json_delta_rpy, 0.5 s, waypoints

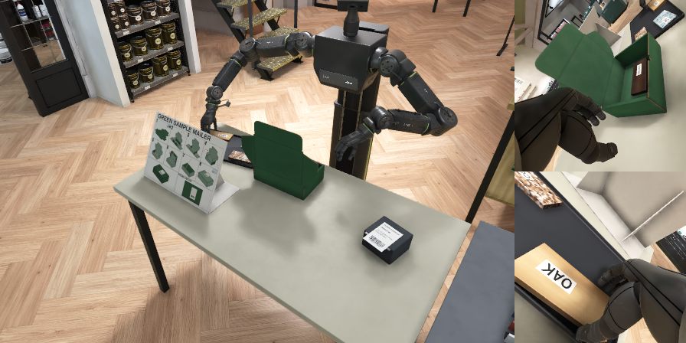R 476 -506 25, -1 0 -100, 96 26 -1, 62, tips 13 1 104, 18 75 105, 3 76 105, -11 74 102, -22 72 92. L 446 224 163, 25 -1 -97, -66 73 -18, 35, tips 12 -15 104, 18 -63 105, 3 -63 105, -11 -64 102, -23 -66 92. Base. Camera 1535 724 1023, -59 -52 -62, -63 77 -5

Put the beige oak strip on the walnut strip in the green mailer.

{"right": {"position": {"x": -1.9, "y": -0.2, "z": -4.0}, "rotation": {"roll": 0.1, "pitch": -0.3, "yaw": 0.1}, "grip": 0.43, "thumb": {"thumb_x": 0.7, "thumb_y": 29.5, "thumb_z": -2.7}, "index": {"index_x": -0.7, "index_y": -16.8, "index_z": -0.9}, "middle": {"middle_x": 0.0, "middle_y": -11.6, "middle_z": -1.0}, "ring": {"ring_x": 0.0, "ring_y": -5.6, "ring_z": 0.0}, "little": {"little_x": -0.7, "little_y": -3.3, "little_z": -0.4}}, "left": {"position": {"x": 0.1, "y": -0.1, "z": -0.2}, "thumb": {"thumb_x": 0.2, "thumb_y": 0.0, "thumb_z": 0.8}, "index": {"index_x": 0.3, "index_y": -0.5, "index_z": 0.2}, "middle": {"middle_x": 0.0, "middle_y": -0.1, "middle_z": 0.0}, "ring": {"ring_x": 0.0, "ring_y": -0.1, "ring_z": 0.0}, "little": {"little_x": -0.1, "little_y": -0.1, "little_z": 0.0}}, "base": {"forward": 0.2, "left": 0.1, "turn_left": 0.0}}
